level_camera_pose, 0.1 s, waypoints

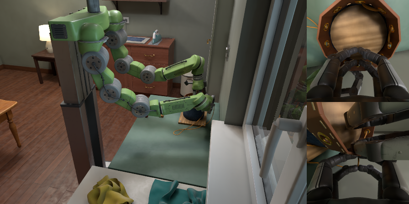R 347 707 1233, 43 49 76, 24 -87 43, 0, tips 18 -8 130, 18 7 130, -18 7 130, -18 -7 130. L 293 703 1258, 17 98 -9, 50 0 87, 0, tips 19 6 146, 18 -7 146, -18 -8 146, -18 9 147. Base. Camera 1638, 0 49 87, 100 0 0
R587677558543549576524413543000t500500500i500500500m500500500r500500500 L573676564517598491550500587000t500500500i500500500m500500500r500500500 B500500500

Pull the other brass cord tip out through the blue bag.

R587677558542551575525414544015t500492501i500509500m500510500r500491500 L573676564517598491549500587000t500498499i500504499m500505498r500493497
